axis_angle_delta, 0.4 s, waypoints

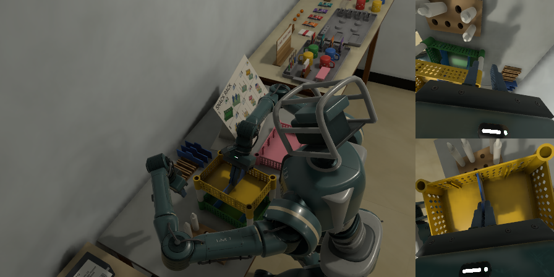R 335 34 177, 6 49 -87, 99 -11 0, 3. L 478 177 198, -5 -26 -96, 99 -11 -2, 28. Base. Camera -150 789 1291, 43 -57 -70, -85 -52 -10

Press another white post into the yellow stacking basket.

right position: 0.0 0.0 -0.2; gripper: 2.0
left position: 0.0 0.0 0.0
base: 0.0 0.0 0.0
